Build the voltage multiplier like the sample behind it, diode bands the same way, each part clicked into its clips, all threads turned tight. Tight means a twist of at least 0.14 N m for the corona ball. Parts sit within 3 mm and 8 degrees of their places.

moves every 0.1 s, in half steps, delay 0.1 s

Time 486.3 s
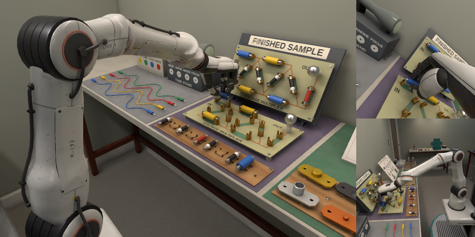C529 R534606488522596518574472561015t521549676i534584678m509585678r485561580l469560572e447526367

hold
R501498496502500499500
hold
R499498498
hold
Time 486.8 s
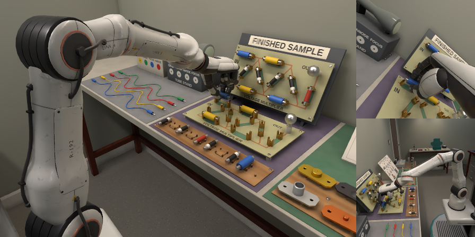C529 R534606488523596519574471561015t521549676i534584678m509585678r485561580l469560572e447526366

hold
R498504501497502497500
R496510501492504494500
R496514501491504492500
R500512500491502492500
R498512501
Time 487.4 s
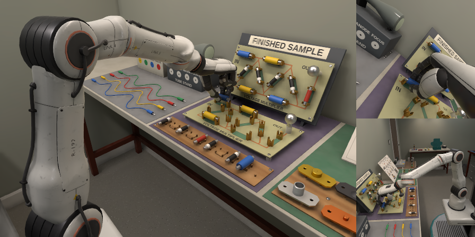C529 R534608488527595513574471560014t522549676i534584678m509585678r485561580l469560572e447527369

R496510501500500500500
R496512499503498503500
R496516499506498504500
R497522499509496508500
R499526498509496508500
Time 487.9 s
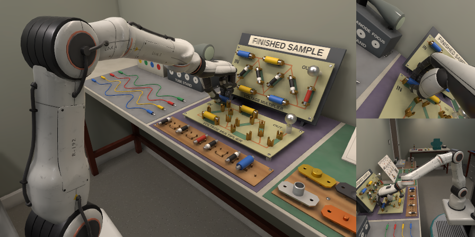C529 R534610488525595517574470560014t521549676i533584678m509585678r485561580l469560572e447527369

R497526499504498507500
hold
hold
R496510501t503522493i498487496m499489496
R496502501t501507498i499496499m500496499
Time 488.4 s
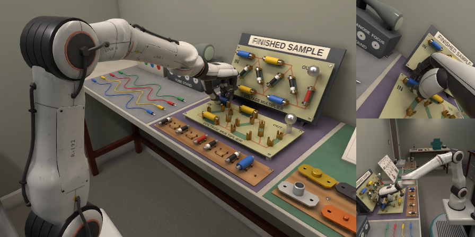C529 R534611488523595519574470560015t521549676i533584678m509585678r485561580l469560572e447527368

R496498501t500499500i500501500m500501500
R494492500t500499500i500501500
R490478495500504500500t500499500i500502500m500502500
R485466488499512503500t500498500i500502500m500502500
R477466476497526505500t500496500i500504500m500503500r500499502l500499502
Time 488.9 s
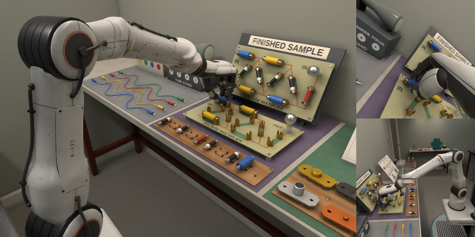C529 R533608488523596518576471558019t520547676i533587679m509587678r485561580l469560572e447527367

R467472465496540506500t501497500r500498506
R458478457496550508500m500502500r500499505l501497507
R454484452495556510500t501499501r500498509l502496506
R451492449495558510500l501498507
R451498449495558510500t500499500r500499506l501500505
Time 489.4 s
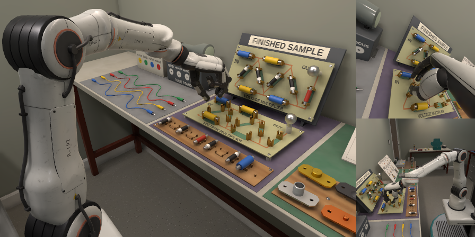C529 R521602475521598505596479516026t521543677i533590679m509590678r486557590l470555580e442526366

R453500448496558512500l500501504
R453500448497560511500r500500502l501500502
R452500446497560511500
R454502446500560513500
R454510444502558512500
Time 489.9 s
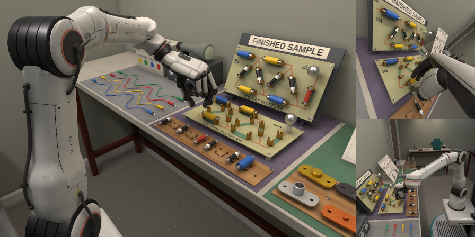C529 R508602461512599498592488462027t521542676i533590679m509591678r486557594l470555584e441527371

R454518446502558512500
R458524451502552512500
R464526455501546510500
R474520467500532506500
R485512480499520504500
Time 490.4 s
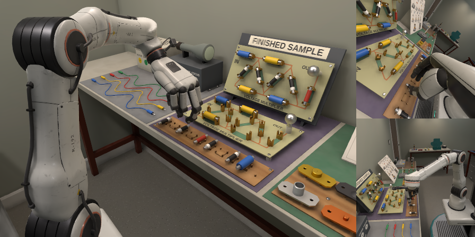C529 R497607449503600498568497426027t521542676i533590679m509591678r486557594l470555584e442527373

R494506489
R501502496499502503500
hold
R499500498
hold
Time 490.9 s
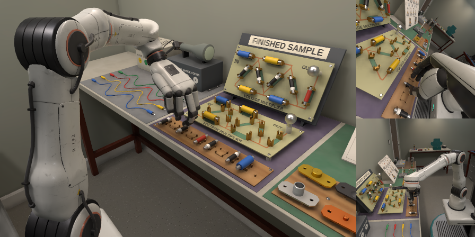C529 R497608448502600498565497424027t521542676i533590679m509591678r486557594l470555584e442528373

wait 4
R503500495
hold
hold
hold
R497506499i500498499m500499499
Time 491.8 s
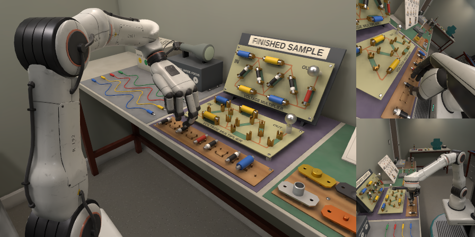C529 R497609447502600498565497424027t521542676i533590679m509591678r486557594l470555584e442528373

R497514499t501508498i500494498m500496498r500500499l500500499
R498520501t500502500i500498500m500498500r501500500l500500501
R500524500t500504499i500499500m500498500r500500499l501500500
R499524498t501514496i499494498m500494498r500500497l500501497
R499520498t500499500i501500500m500500501r500500501l500500501
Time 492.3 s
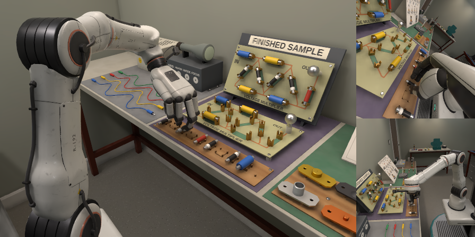C529 R496614448502600498565497424013t522551674i533585677m509586677r486557592l470556583e442528374

R499512496t500505499i500497499m500497499r500500499l500500499
R501508497t500500501i500499500r500501497l500500497
Rt499494502i500503501m500502501r500500501l500500501
Rt500492503i500505502m500504502
Rt500492503m500504502
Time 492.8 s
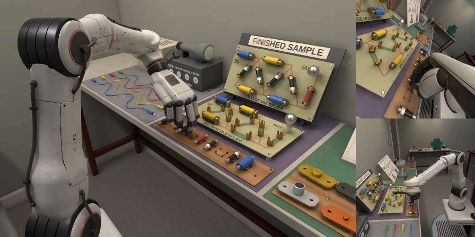C529 R496616448502600498565497424015t521549676i533585677m509585677r486557592l469556583e443528375

Rt500495501i501503501m500504502
Rt500501500i501499500m500500501
Rt500506500i501496500m500496501
Rt500505500i500495500
Rt500506500i500499500m500501500
Rt500502499i499499499m500498499
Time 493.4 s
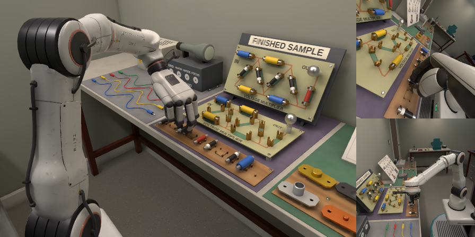C529 R497616448502600498565497424013t521550677i534584678m509583678r486557594l469556585e443528375

Rt501508498i499496499m500496499r500500499l501500499
Rt501507498m500495499r500500497l501500497
R499498496r500501496
R499494498l500501497
R499486498
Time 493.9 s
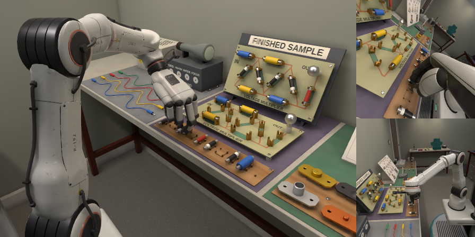C529 R496616448502600498565497424009t521552677i534583678m509582678r486558590l470556581e442528375

R502476499
R511462501500496500500t500508498i499496499m500495498r500500498l500500499
R523456505500492500500
R544454513502484499500t500510497i499495498m499494498r499500498l500500498
R563460519503478501500t500511496i499494498r499501498
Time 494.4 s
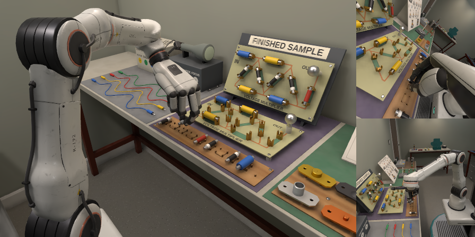C529 R500607449502600498568497427009t521552677i533582678m509582678r486558588l469557580e443528374

R580470524501472502500t501513496m499494497
R589480527500468500500i499494498m500493497r500501498l501501499
R594490528502464499500t501514496i499493498l501501498
R591498526504466499500
R584508524504468499500t501516495i499492498m499492497r500500498
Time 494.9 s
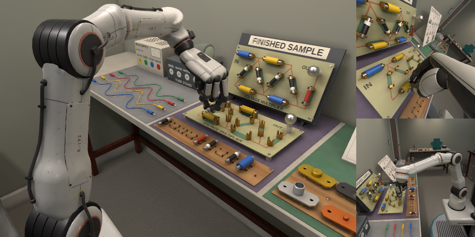C529 R525602458500600498588499452008t521552677i533582678m509581678r486559585l470558577e449530377

R573516522504474499500
R551516514504482499500t501518494i499492497m499491496r500501498l500500499
R530510507503488497500
R511502503t502520493i498491496m500490495r500501498l500501498
R502502499
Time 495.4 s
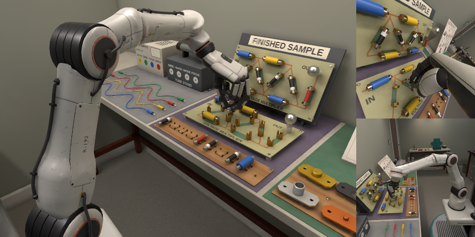C529 R538605462499600499594500466007t521553677i534581678m508581678r486560583l469558576e453532379

Rt502522493i498490497m500489495r500501498
R499500498502500499500
Rt502523491i498489496m499488494l501500499
R499498498t502524491r499501499
hold
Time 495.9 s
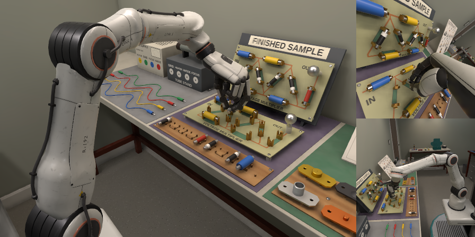C529 R538606462500600500594500466007t521553677i534581678m509581678r486561581l469559574e453531379

Ri498489496r499501498l500501499
hold
R498502501494500502500
R497508503489500504500
R497516503489500504500
R500516500491498503500
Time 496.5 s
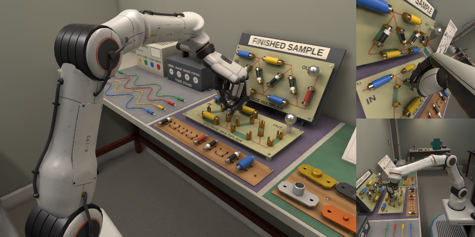C529 R537608462498600494594499466007t521553677i534581678m509581678r485561579l469560573e455533383

R500512500
R501508502
R501508502504500501500
R500514500508500499500
R497518499511500496500
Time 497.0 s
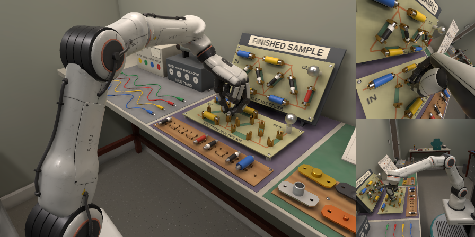C529 R538610463498600493594500467007t521553676i534581678m509581678r485561579l469560573e456534384

R497522497511500496500
R497522499508500497500
hold
hold
R500508500t502519494i498491497m499491496
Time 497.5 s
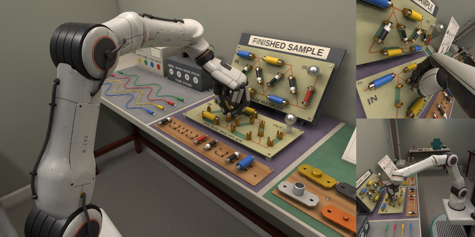C529 R538611463501600500594499467007t521553676i533581678m509581678r485561579l469560573e454532380

R498502501t501506498i499497499m500497499
R498498501t500499500i500501500m500501500
R497492499t500499500i500501500
R495480491500504500500t500498500i500501500m500501500
R489466479500508500500t500498500i500501500m500501500
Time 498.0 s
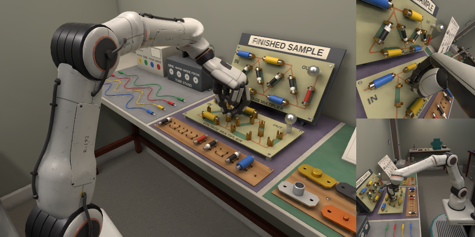C529 R537610463500600500594500467011t521552677i533584678m509583678r485561579l469560573e454532380

R479464456500516500500t500494500i500504500m500504500r500499502l500499502
R468470437500524500500r500500505l500500504
R461480420499530498500r500497508l501498505
R455486412497534499500t501499500r500499504l502497508
R452492408497534499500r501496506l502497505
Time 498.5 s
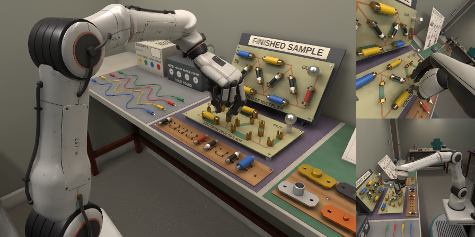C529 R529602445502600500584499445020t521546677i533587678m509587678r485559587l469557579e447527369

R452498408498534501500r501497505l501498504
R457508417496532501500r500498504l500500503
R466516429496528501500r500500503
R475524449496520501500r500501502
R485526467496512501500l501500501
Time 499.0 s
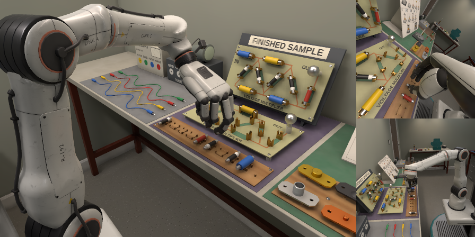C529 R519605425503600500566498425020t521546677i533587678m509587678r486556593l469556584e441524358

R492522484
R498512494
hold
hold
R499500498
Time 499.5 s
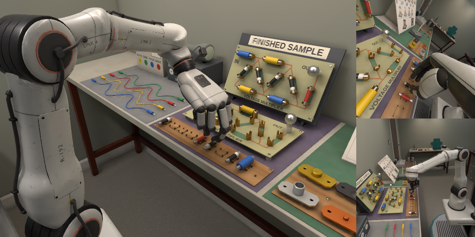C529 R518608423502600498565497424020t521546677i533587678m509587678r486557593l470556585e441524358

hold
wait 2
R497506499
R496514501
R496522501
R497526499
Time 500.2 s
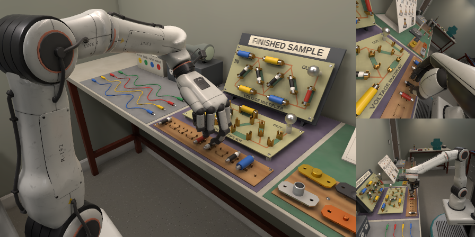C529 R517611423502600498565497424020t521546677i533587678m509587678r486557593l470556585e441524359

R499526498
R499522498
R499514498
R499508498
hold
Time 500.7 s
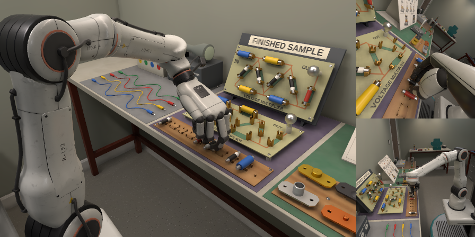C529 R517616423502600498565497424019t521546676i533587678m509586677r486557593l470556585e442525360

Ri501501500
Rm499502501
Rm499503501
Rt500502500i500498500m500501500
Rt500504500i500495500
Rt500504500
Rt500505500i499500500
Rt500505500
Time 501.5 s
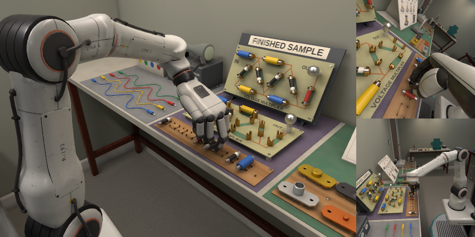C529 R517616423502600498565497424016t521549677i534586679m509586677r486557593l470556585e442525360

Rt500505500
Rt500506500
Rt500507499
Rt500507499
Rt500503499i500498499
Rt501508497i500495498m500498499r500501499l500500498
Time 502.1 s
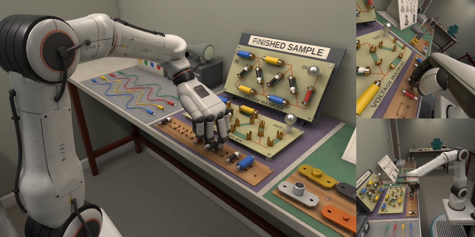C529 R517616424502600499565498424012t521553677i533587679m509587677r486557593l470556585e442525360

Rr500501497l500500497
Rt501507498r500501497l500500497
R501498497r499500497l500500498
R501494497
R501484497l500500499
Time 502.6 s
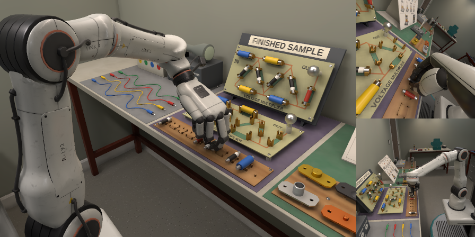C529 R517616424502600498565497424010t521554677i534585678m509586677r486558590l470556581e442525360

R501474497t501508498r500501499
R509464501500496500500i499496499m500498499r500501498l501501498
R523456505500492500500t501509497i499495499m500497499
R544456513501484502500m500496499r500500498
R563460519501478502500t502510497i499494499l500500499
